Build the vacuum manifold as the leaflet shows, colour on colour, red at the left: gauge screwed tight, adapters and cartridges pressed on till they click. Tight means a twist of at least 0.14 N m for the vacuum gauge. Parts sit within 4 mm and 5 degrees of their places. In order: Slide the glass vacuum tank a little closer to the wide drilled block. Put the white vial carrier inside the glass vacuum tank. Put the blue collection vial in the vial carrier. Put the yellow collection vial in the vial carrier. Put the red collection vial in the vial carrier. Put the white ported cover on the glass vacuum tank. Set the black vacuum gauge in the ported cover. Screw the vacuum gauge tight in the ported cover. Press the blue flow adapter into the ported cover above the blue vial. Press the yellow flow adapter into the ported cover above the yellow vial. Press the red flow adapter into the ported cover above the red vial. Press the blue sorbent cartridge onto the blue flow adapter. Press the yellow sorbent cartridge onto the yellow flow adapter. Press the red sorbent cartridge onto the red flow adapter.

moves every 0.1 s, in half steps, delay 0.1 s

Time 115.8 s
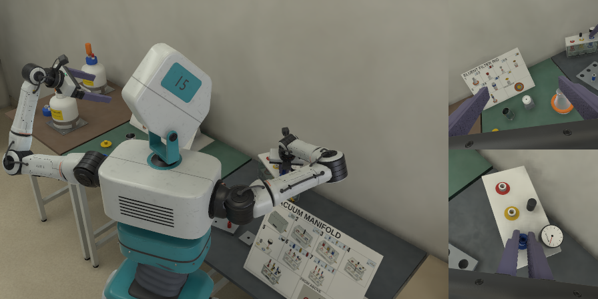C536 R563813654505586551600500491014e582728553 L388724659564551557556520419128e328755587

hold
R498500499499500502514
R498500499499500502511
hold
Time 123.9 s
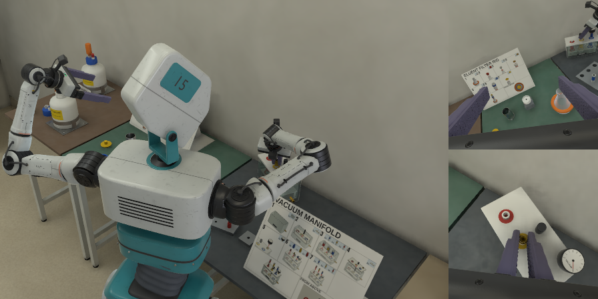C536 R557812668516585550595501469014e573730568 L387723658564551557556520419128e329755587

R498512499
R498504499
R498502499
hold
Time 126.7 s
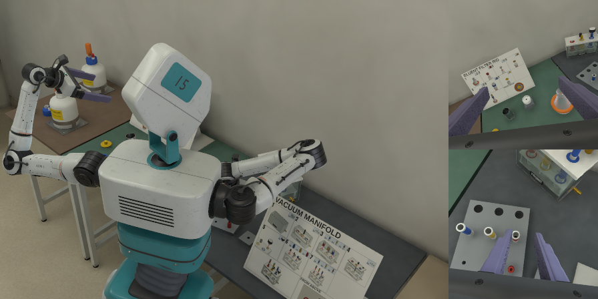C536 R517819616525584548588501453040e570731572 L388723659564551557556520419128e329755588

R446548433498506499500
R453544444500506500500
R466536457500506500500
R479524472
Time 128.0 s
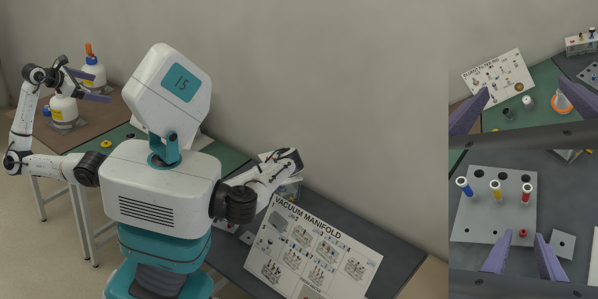C536 R506835603528584546585500448040e555749584 L388724659564551557556520419128e329755588

R510528516
R507520511
hold
hold
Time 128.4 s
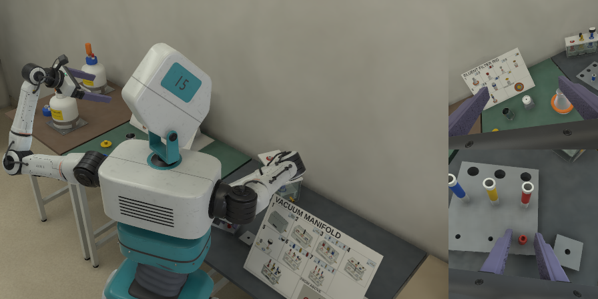C536 R509842606528584546585500448040e556751583 L388723659564551557556520419128e329755588

hold
R500500500500500500460
hold
hold
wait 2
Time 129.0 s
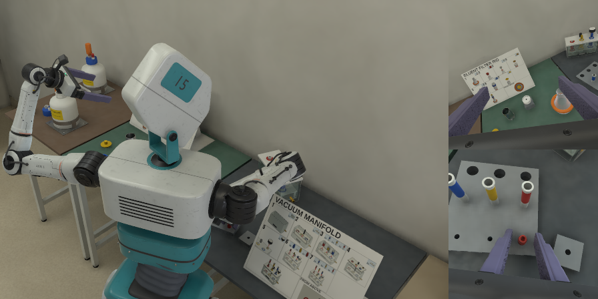C536 R509842606528584546585500448037e556751583 L388723659564551557556520419128e329755588

hold
hold
hold
R500488500
R500470500
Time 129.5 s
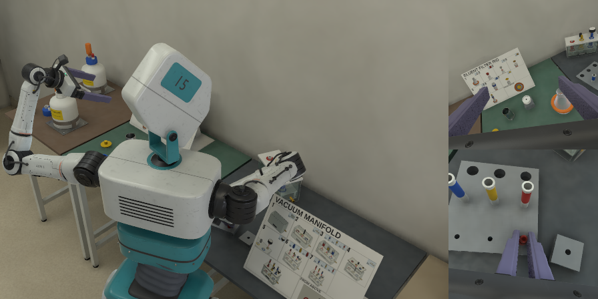C536 R509842606528584546585500448014e556751583 L388723659564551557556520419128e329755588

R505448509500498500500e510460498
R512430523500496500500e522436492
R518416535500494500500
R524410543500492500500
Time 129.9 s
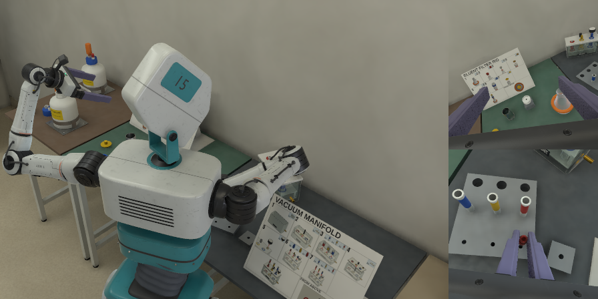C536 R510831609527584547586500449014e559743582 L388724659564551557556520419128e329755588

R528410548500492500500
R530412552500492500500e538428456
R533420560500490500500e531438456
R539432570500490500500e527454457
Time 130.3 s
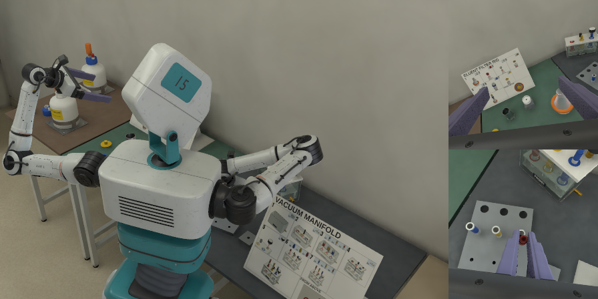C536 R516812619524584548589500455014e568727574 L388723659564551557556520419128e329755588

R544448579500490500500e522472464
R548464587503490500500e515488476
R551482590503490500500e511500486
R552496591500490500500e504508498
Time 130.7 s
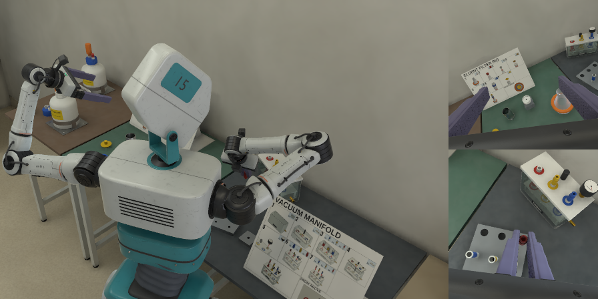C536 R525800636521584550592500462014e573720566 L388724659564551557556520419128e328755588

R554506592500490500500e501516506
R553510594503490500500e494518513
R551510593503490500500e488518521
R552510591501492498500e483518525
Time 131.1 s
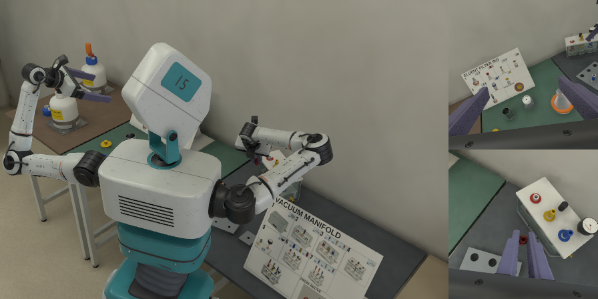C536 R536800656517584551595500468014e572722567 L388723659564551557556520419128e329755588

R552512591501492498500
R551514590500490500500
R539524573500492500500
R523538542
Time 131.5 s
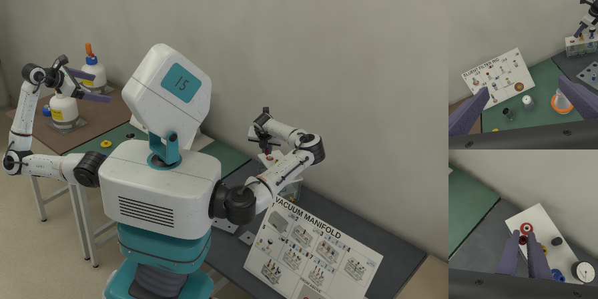C536 R548802676513585552597500475014e568727574 L388723659564551557556520419128e328755588

R509536518
R503520505
hold
hold
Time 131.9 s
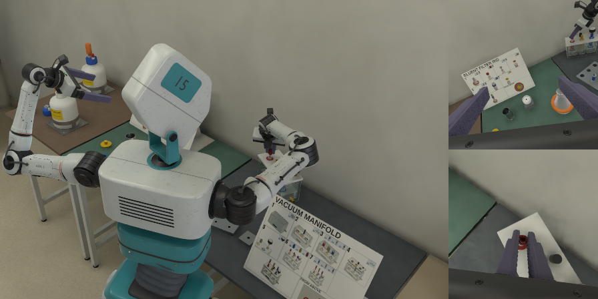C536 R551808682512584552597500476014e565732577 L388723659564551557556520419128e328755588

R498502499500498500500
hold
hold
R499506502
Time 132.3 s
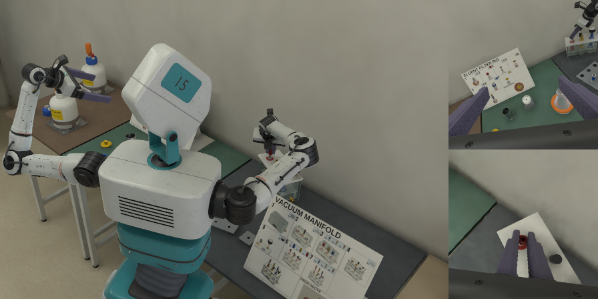C536 R551808682512584553597500477014e565732577 L388723659564551557556520419128e328755588

R497514503
R497514503
R500512500
R498514499
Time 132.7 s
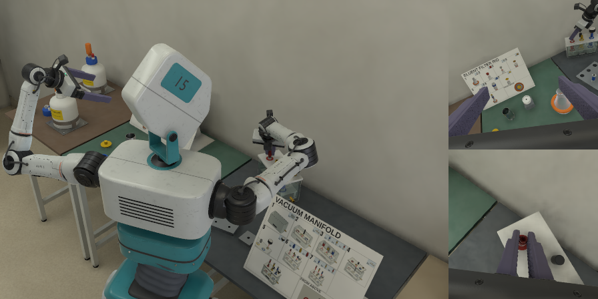C536 R551810682512584552597500477014e564734578 L388724659564551557556520419128e328755588

R500520500
R500524500
R498528499
hold
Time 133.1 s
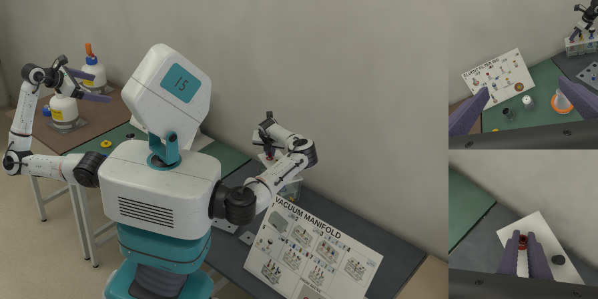C536 R551811682512584553597500477014e564734578 L388723658564551557556520419128e328755588

hold
R500510500
R500504500
R500502500
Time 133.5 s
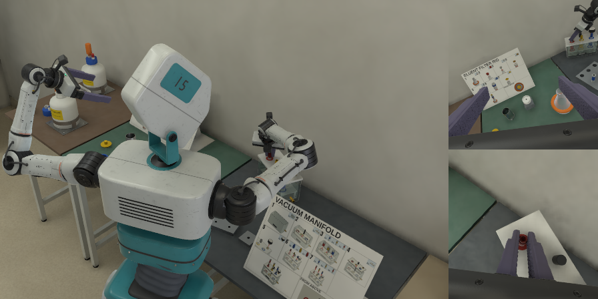C536 R551812682512584553597500477014e564735578 L388723659564551557556520419128e328755587

hold
hold
hold
R498502499500500500514
R498502499500500500511
